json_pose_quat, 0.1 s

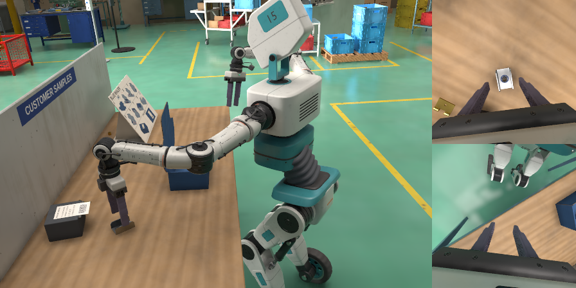R 431 -166 157, 0 25 -97, 0 97 25, 52. L 292 713 52, -1 -1 -100, -96 30 1, 84. Base. Camera -663 1332 820, 57 -70 -43, -79 -61 -6
{"right": {"position": [0.431, -0.166, 0.157], "rotation": [0.001, 0.000, -0.992, -0.126], "gripper": 0.052}, "left": {"position": [0.292, 0.713, 0.052], "rotation": [0.006, 0.593, -0.805, -0.001], "gripper": 0.084}, "base": [0.000, 0.000, 0.000]}

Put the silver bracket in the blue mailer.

{"left": {"position": [0.291, 0.714, 0.023], "rotation": [0.004, 0.595, -0.804, 0.000]}}
